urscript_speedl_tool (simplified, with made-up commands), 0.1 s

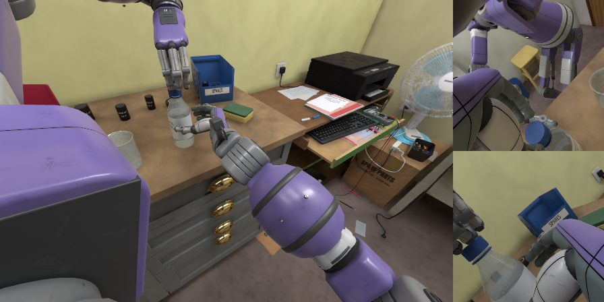R -101 245 415, -89 21 41, 40 -11 91, 68, tips 15 5 124, 21 88 125, 4 89 125, -12 89 122. L -125 150 425, 0 100 0, -26 0 97, 38, tips 16 -22 124, 21 -74 125, 4 -76 125, -12 -76 122. Camera 330, 0 65 76, 100 0 0

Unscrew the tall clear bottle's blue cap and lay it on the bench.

right: speedl(in_tool([0.008, -0.001, 0.054, 0.00, 0.00, 0.00]), a=5)
right: rq_move(94)
right: set_thumb([0.000, -0.021, 0.000])
right: set_index([0.000, 0.000, 0.000])
right: set_middle([0.000, 0.000, 0.000])
right: set_ring([0.000, 0.000, 0.000])
left: speedl(in_tool([-0.002, 0.001, 0.036, 0.00, 0.00, 0.09]), a=5)
left: rq_move(167)
left: set_thumb([0.000, 0.000, 0.000])
left: set_index([0.000, 0.012, 0.000])
left: set_middle([0.000, 0.010, -0.001])
left: set_ring([0.000, 0.000, 0.000])
